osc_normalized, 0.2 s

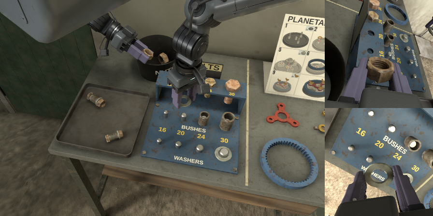R 243 -112 197, 0 0 -100, 97 -25 0, 44. L 319 119 180, 24 -87 -43, -88 -39 29, 35. Base. Camera -185 -409 804, 46 42 -78, 67 -74 1

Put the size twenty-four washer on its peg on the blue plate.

[-0.019, -0.271, -0.213, 0.000, 0.000, 0.000, 0.29, 0.127, 0.053, -0.025, 0.270, 0.277, 0.140, 0.46, 0.000, 0.000, 0.000]
